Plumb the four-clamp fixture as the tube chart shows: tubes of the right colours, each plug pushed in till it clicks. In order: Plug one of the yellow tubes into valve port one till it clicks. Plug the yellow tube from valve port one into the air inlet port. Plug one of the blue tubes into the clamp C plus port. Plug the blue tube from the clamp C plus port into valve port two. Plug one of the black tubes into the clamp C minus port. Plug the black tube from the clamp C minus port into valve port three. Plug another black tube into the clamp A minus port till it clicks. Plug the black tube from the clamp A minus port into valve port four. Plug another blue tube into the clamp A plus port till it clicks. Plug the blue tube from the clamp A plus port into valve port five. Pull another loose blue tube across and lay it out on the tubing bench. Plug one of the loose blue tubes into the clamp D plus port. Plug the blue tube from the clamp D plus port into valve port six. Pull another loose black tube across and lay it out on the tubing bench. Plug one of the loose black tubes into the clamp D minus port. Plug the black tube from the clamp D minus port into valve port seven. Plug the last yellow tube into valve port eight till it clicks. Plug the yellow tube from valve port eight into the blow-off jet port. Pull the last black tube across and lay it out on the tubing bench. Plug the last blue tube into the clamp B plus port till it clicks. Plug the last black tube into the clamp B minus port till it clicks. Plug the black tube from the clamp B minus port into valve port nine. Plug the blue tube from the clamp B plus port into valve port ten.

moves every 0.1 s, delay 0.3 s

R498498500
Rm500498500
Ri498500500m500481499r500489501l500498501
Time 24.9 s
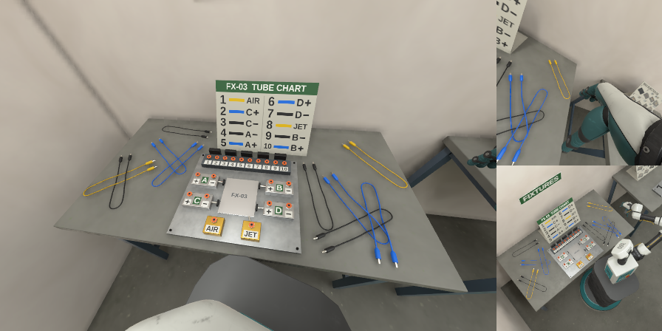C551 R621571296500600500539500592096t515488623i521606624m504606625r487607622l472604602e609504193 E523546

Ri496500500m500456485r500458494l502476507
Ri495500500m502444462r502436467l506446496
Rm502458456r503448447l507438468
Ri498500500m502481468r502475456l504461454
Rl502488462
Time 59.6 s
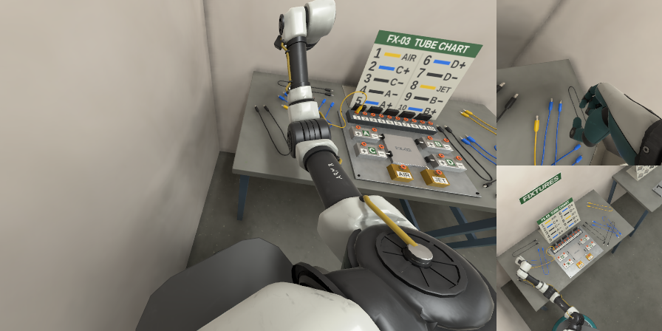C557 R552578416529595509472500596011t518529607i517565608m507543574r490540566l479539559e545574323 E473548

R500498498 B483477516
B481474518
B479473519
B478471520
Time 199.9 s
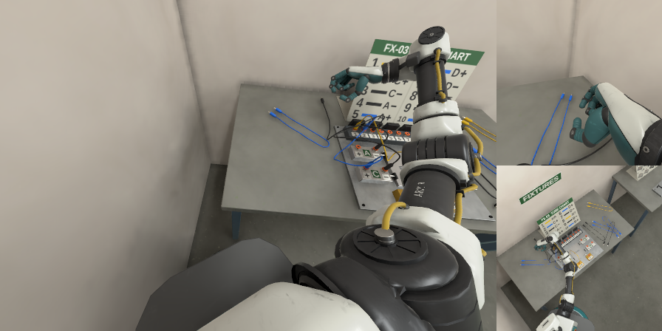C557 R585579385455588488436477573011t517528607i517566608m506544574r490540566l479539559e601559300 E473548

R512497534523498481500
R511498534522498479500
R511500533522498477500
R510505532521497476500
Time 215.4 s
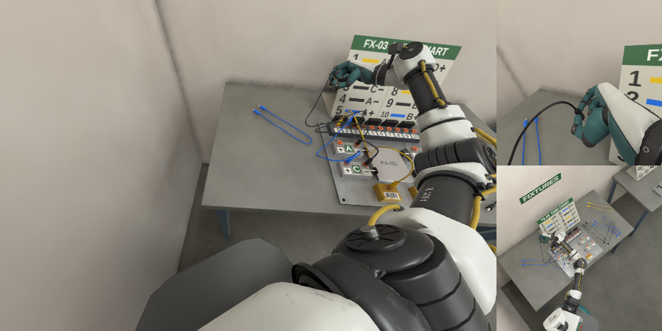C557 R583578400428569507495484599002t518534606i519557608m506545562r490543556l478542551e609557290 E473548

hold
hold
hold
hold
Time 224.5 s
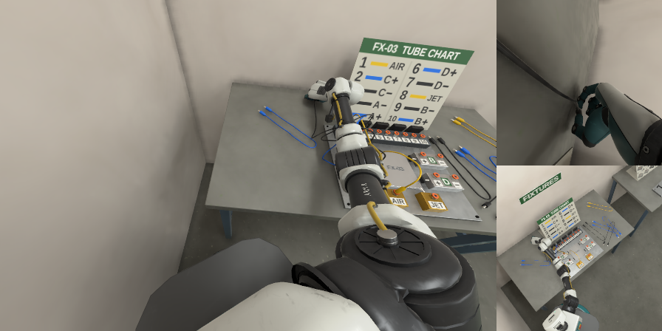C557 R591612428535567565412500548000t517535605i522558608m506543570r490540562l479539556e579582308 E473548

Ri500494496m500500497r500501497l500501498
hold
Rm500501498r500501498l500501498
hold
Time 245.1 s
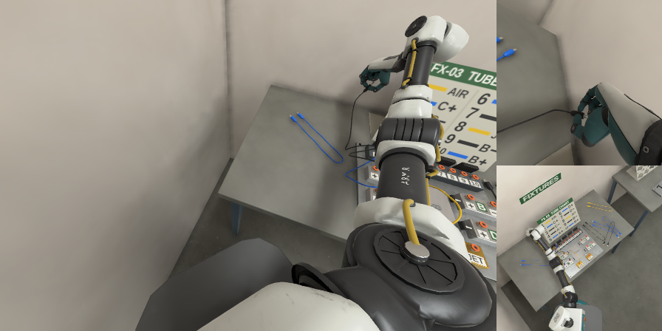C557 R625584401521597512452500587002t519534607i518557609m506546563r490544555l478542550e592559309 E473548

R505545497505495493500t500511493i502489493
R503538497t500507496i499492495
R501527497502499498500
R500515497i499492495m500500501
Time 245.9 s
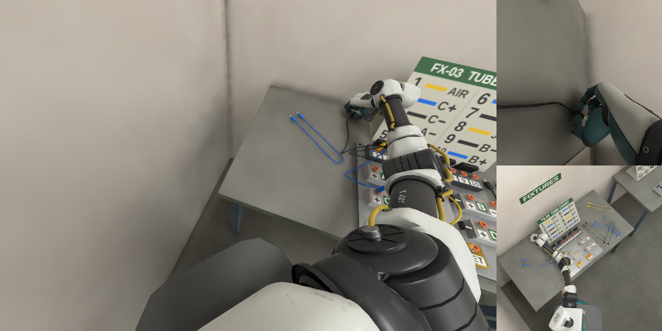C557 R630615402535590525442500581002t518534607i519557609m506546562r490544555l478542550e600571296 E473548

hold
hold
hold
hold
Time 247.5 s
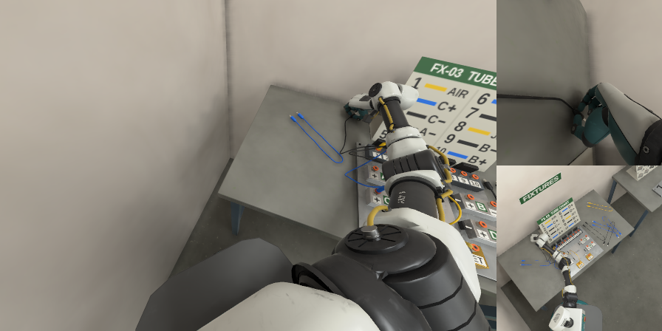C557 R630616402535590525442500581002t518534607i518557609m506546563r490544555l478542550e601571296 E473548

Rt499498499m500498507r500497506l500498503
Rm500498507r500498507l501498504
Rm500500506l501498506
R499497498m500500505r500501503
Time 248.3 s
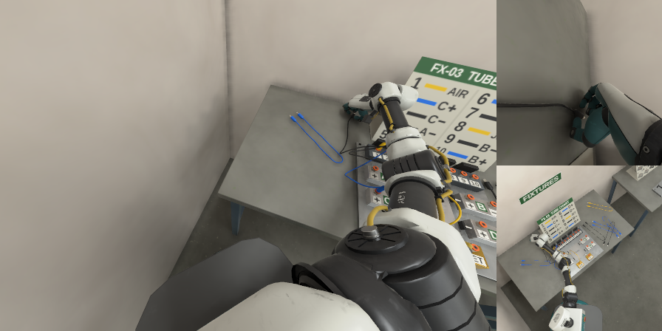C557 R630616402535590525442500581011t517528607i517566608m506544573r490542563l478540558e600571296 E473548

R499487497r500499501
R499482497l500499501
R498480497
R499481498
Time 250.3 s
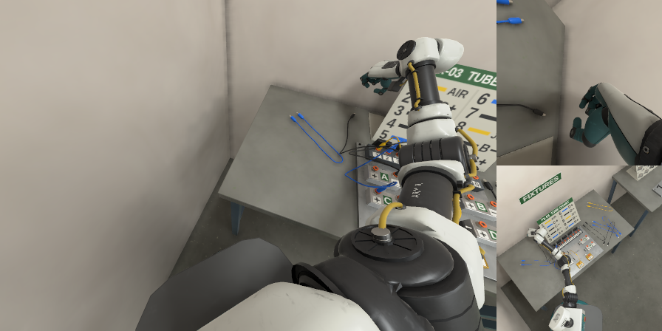C557 R630583403539588529441499581011t517529607i517565608m506543574r490540566l478539560e603561298 E473548

B499501500
B494507499
B485516498
B479522498
B481520498
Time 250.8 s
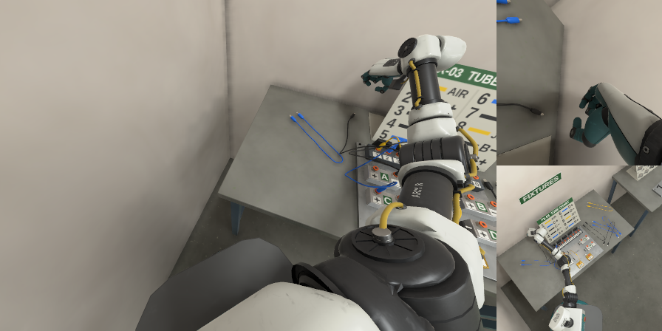C557 R630582403539587529441500581011t517529607i517565608m506543574r490540566l478539560e603560298 E473548

B490511499
hold
hold
hold
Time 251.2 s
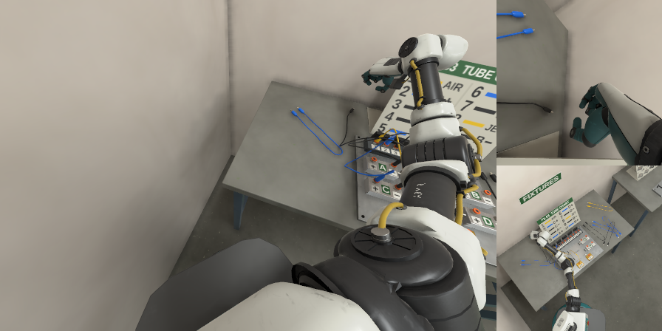C557 R630580403540587530441499581011t517529607i517565608m506543574r490540566l478539560e603560300 E473548

hold
hold
hold
hold
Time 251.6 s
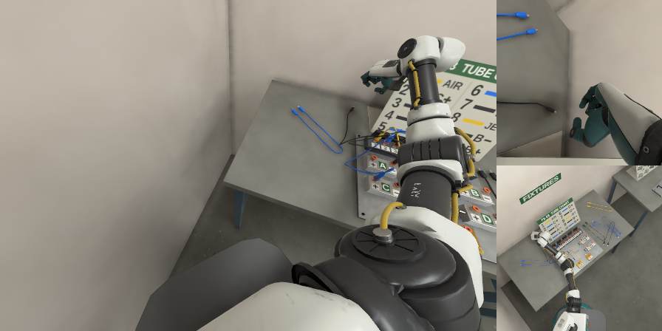C557 R630583403539587529441500581011t517529607i517565608m506543574r490540566l478539560e602560297 E473548

hold
hold
hold
R500489501503499496500
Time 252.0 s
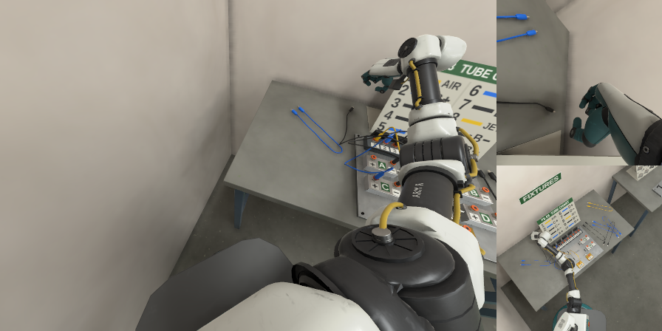C557 R630582403539587529441500581011t517529607i517565608m506543574r490540566l478539560e603560298 E473548

R501483506506498492500
R503487514511496487500
R504500519514495483500
R504524517513496484500
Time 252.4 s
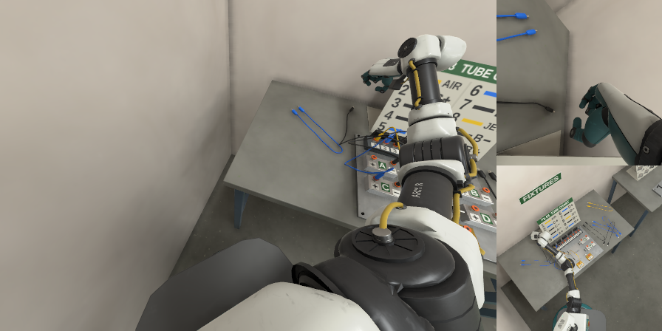C557 R631581404541586530441500580011t517529607i517565608m506543574r490540566l478539560e602560298 E473548

R503544511510497488500
R502552504507498492500
R501547501505498494500
R499536499
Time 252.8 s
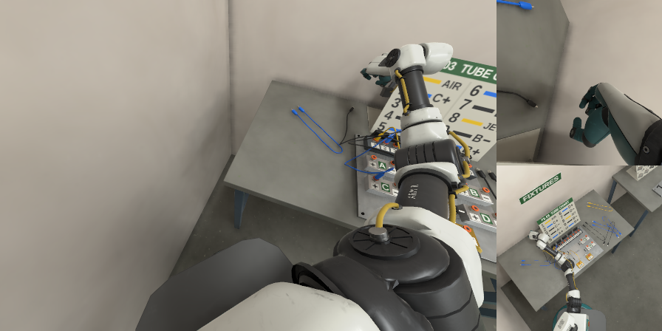C557 R633581412555570546436500577011t517529607i517565608m506543574r490540566l478539560e603564297 E473548

R498526498
R499515497
R499507497
hold
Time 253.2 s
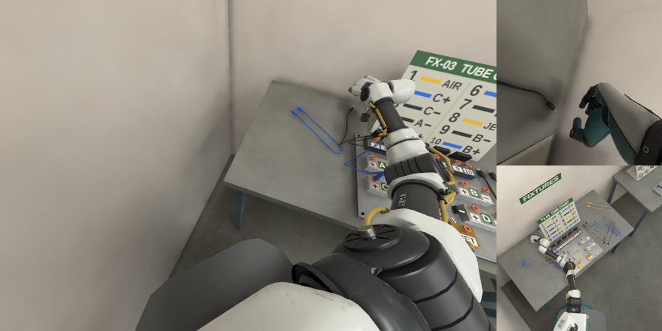C557 R634601414559562552434500575011t517529607i517565608m506543574r490540566l478539560e602572294 E473548

hold
hold
R499504496501502500500
R498511495501504500500
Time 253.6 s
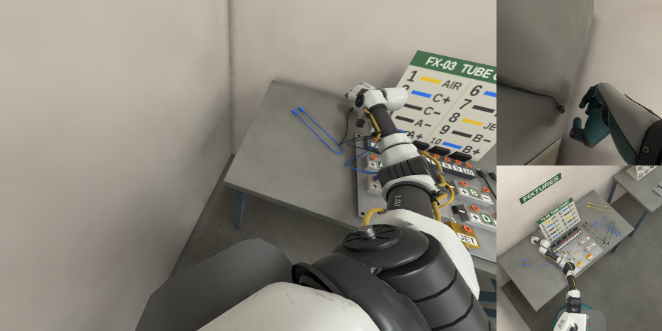C557 R634606414559562552434500575011t517529607i517565608m506543574r490540566l478539560e600575294 E473548

R497516494500506500500
R498515494500506500500
R498513496
R499510497
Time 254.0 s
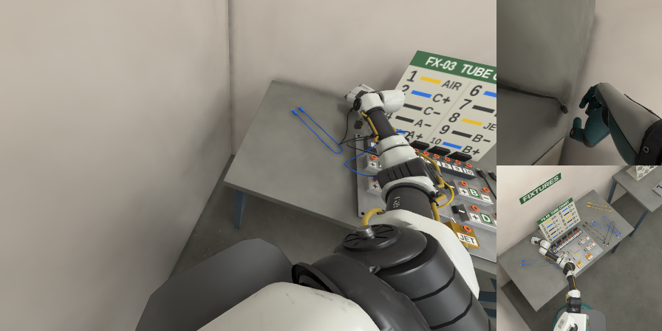C557 R634608413560562551436499577011t517529607i517565608m506543574r490540566l478539560e600576293 E473548

R499507498
R499505498t500505500i501495500
R499503498
R499501497i500495500
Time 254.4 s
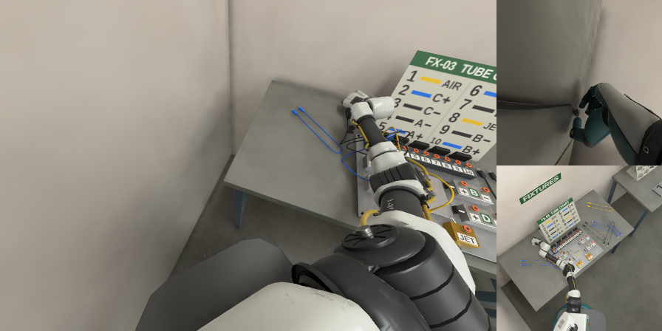C557 R633615412563562547440500580011t517529607i517565608m506543574r490540566l478539560e598581293 E473548

Ri500495500
Ri501495500
Rt501502500i501495500
Rt501501498i501497498
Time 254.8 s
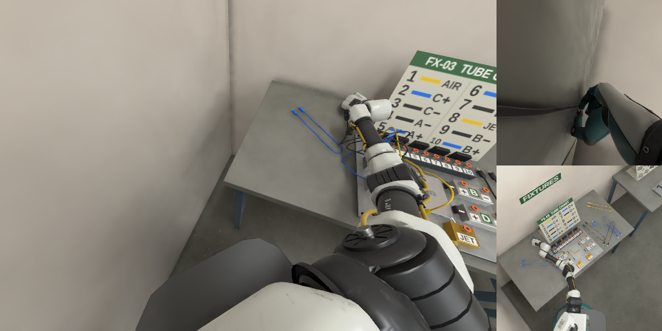C557 R633616412563561548440499580004t517533607i518561608m506543574r490540566l478539560e597581293 E473548

R500498497t501507495i501492494m500500497r500500498l501500498
R500495497t502513492i503487491r500500497
R500489498t502513493i503487492m500500497l501500497
R499484498t501511496i502489495m500500497r500500497l501500497
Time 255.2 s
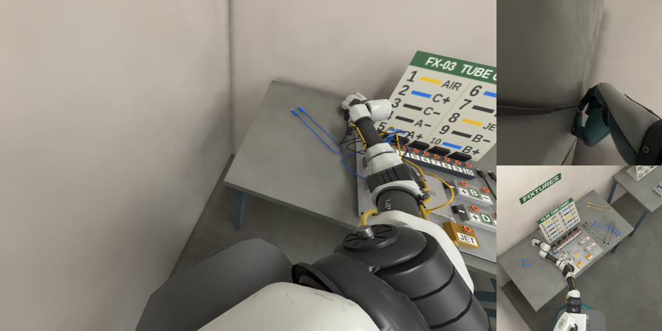C557 R633616412563561548440499580002t517533606i519558608m506544574r490540566l479539560e598581293 E473548

R499481497t500506498i501493497m500500497r500500497
R499482497m500500497l500500498
R499487498m500500497r500500497l500500498
Rm500500497l500500498
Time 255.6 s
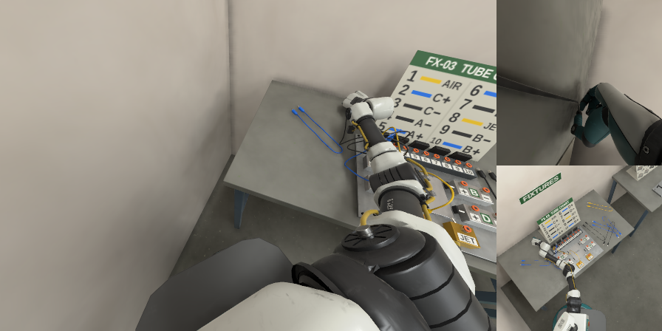C557 R633613412563562547440500580001t518534606i518558608m506544570r490540562l479539556e599579293 E473548

hold
Rm500500497r500501498l500501498
hold
hold
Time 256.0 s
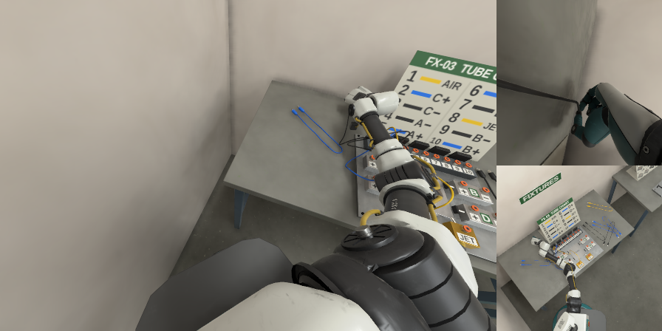C557 R633609412563562547440499580001t518534606i518558608m507544566r490540559l479539554e600578293 E473548

R499504497m500501499r500501499l500501499
R499510497
R499514497
R499512498t500505498i501495497
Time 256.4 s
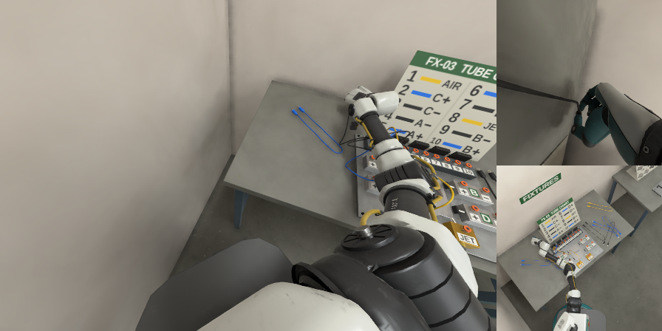C557 R633610412563562547440499580001t518534606i518558608m507544563r490541557l479540552e600578293 E473548

R499508498t500502499i500498499
Rt500499500i500501500
Rt500496500i499503500
Rt500494501i499505500
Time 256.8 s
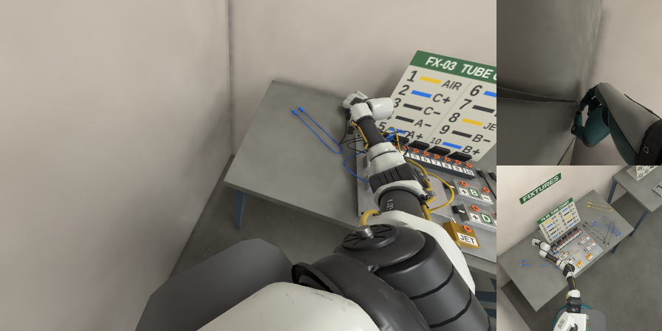C557 R633616412563562547440500580002t518534606i518558608m507545563r490541557l478541552e598580293 E473548

Rt500494501i499507500m500499505r500499504l500500503
Rt500498500m500500506l500499503
Rm500500506r500499507l500498506
Rm500500506
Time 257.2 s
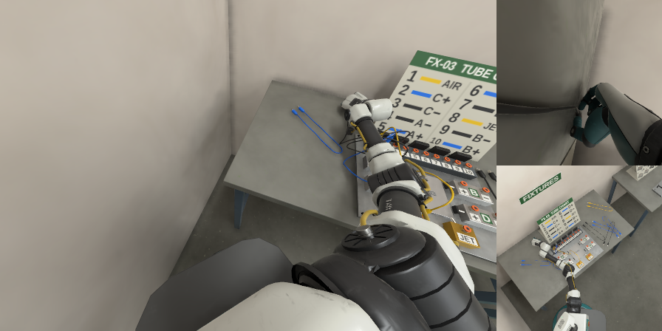C557 R633616412563562547440500580010t518529607i518563608m507544564r491541558l478541552e598581293 E473548

Rm500499505r500500504l501499504
Ri500499499
R499496497m500500502r500500502
R499495497
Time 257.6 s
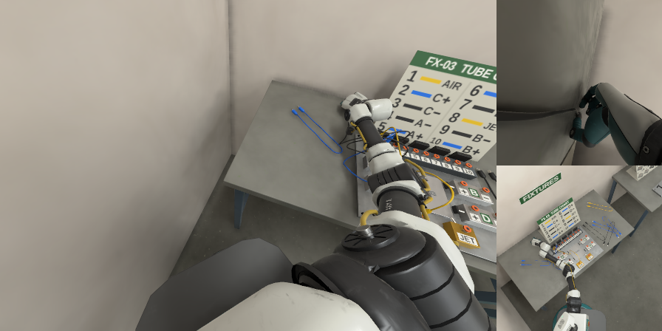C557 R633616412563562547440500580011t518528606i517566608m507544572r491540564l478539558e598581293 E473548

R499491498l500500501
R499487498
R499481498
R499479497
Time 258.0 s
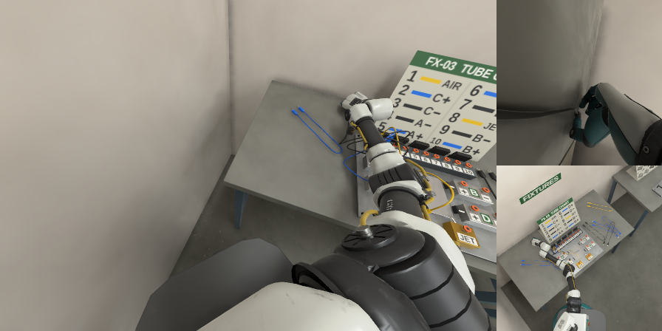C557 R633615412563562547440500580011t518528606i518565607m507544574r491540566l479539559e598580293 E473548

R499481497
R499485497
R499490498
R499493498
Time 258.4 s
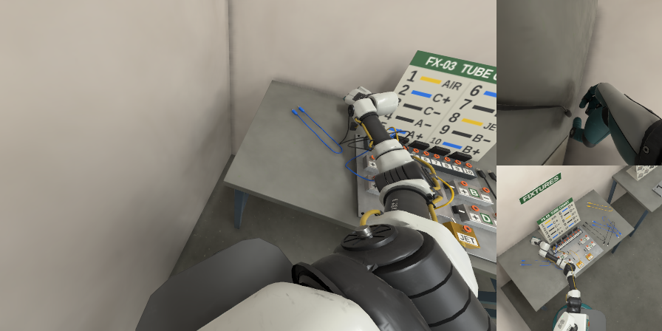C557 R633608412563562547440500580011t518529606i518565607m507544574r491540566l479539560e601577292 E473548

hold
hold
hold
R502503500500497500500
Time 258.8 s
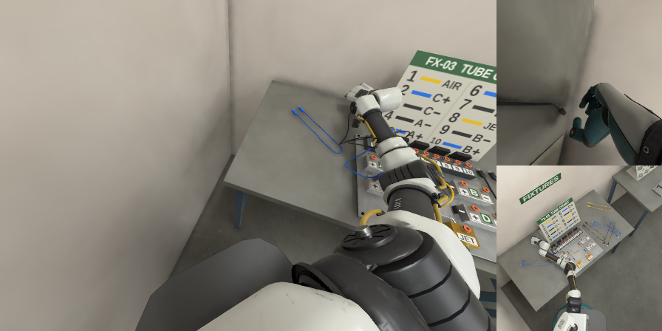C557 R633606412563562547440500580011t518529606i518565607m507544574r491540566l479539560e602576292 E473548

R505508501500493500500
R507511502500492500500
R506511502500492500500
R502510501500495500500
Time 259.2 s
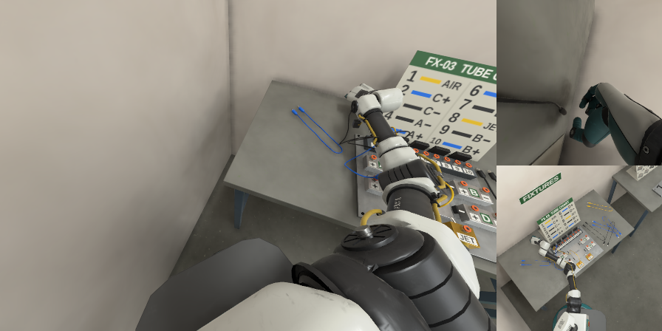C557 R634608413561562550437500577011t518529606i518565607m507544574r491540566l479539560e600576293 E473548

R500508499
R499507498
R499506497
R498505497
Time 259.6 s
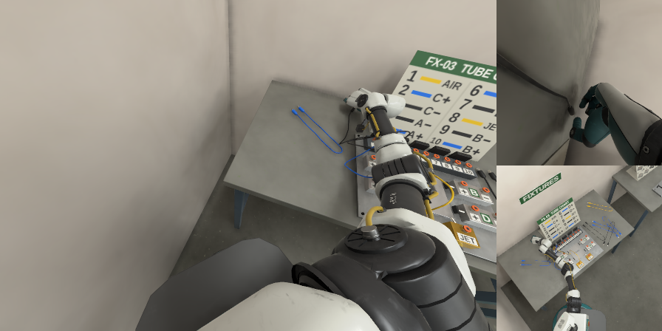C557 R636613414557562554431500572011t518529606i518565607m507544574r491540566l479539560e597576297 E473548

R499504497t500505500i501496500
R499503497
Ri501496500
Ri500496500
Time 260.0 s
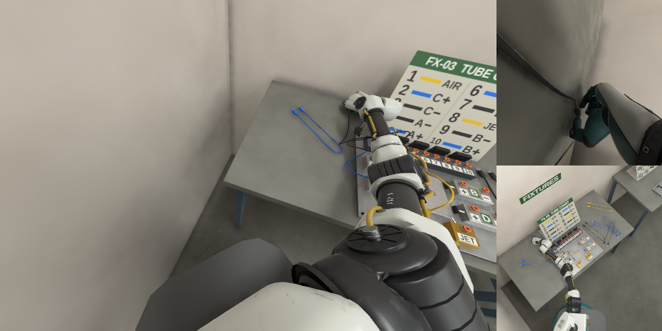C557 R636616414557562554431500573010t518529606i518565607m507544574r491540566l479539560e596577297 E473548

Ri500496500
Rt500502500i500496500
Rt501500500i500500501
R499497498t501504498i501495498m500500499r499500499l500501499
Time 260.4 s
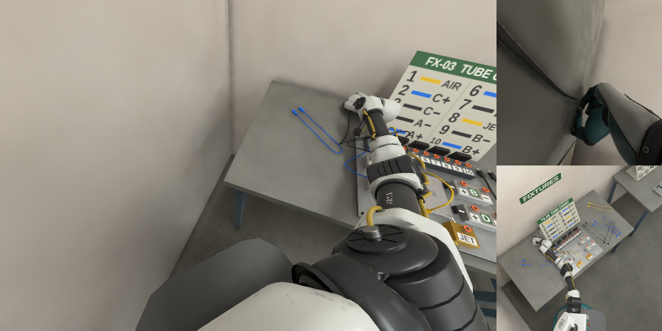C557 R636616415557562554431500573003t517533606i518560607m507544574r491540566l479539560e596578298 E473548

R499494498t502510494i502490494m500500497r500500497l501500497
R499489497t502514492i503486491
R499484497t501509495i502490494m500500497r500500497l501500497
R499481497t500504498i501495497m500500497r500500497l501500497
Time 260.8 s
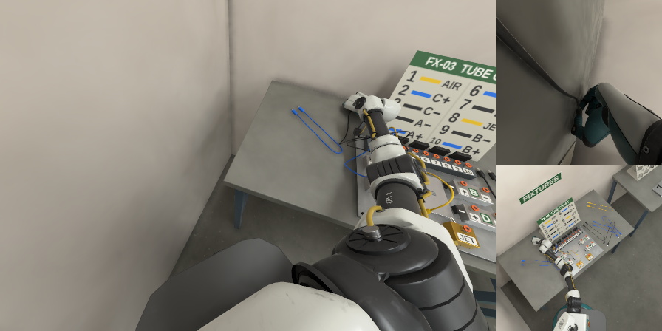C557 R636616415557562554431500573002t518534606i518559608m507544573r490540566l479539559e596578298 E473548

R498482497m500500497
R498487497m500500497r500500497l500500498
Rt500506498i501493497m500500497r500500497l500500498
hold
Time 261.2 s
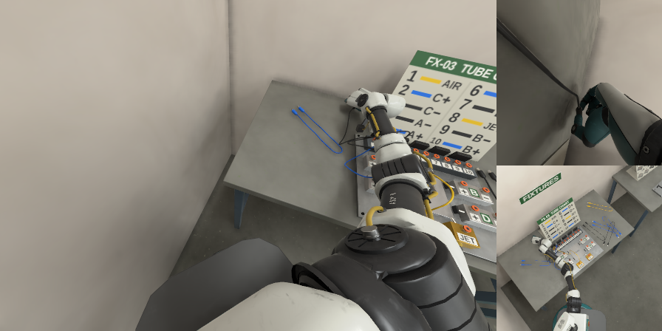C557 R636611414557562554431500573001t518534605i518558607m507544569r490540562l480539555e598576297 E473548

Rm500500497r500501497l500501498
hold
R499501497
R499508497i502492496m500501498r499501499l500501499
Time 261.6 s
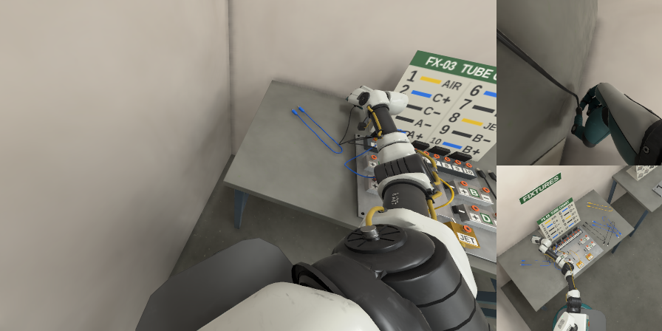C557 R636609414557562554431500573001t517534606i518558608m507544566r491540559l479539553e599575296 E473548

R499512497
R498511497
R499507497t501507497r500502499l500501499
R499504497
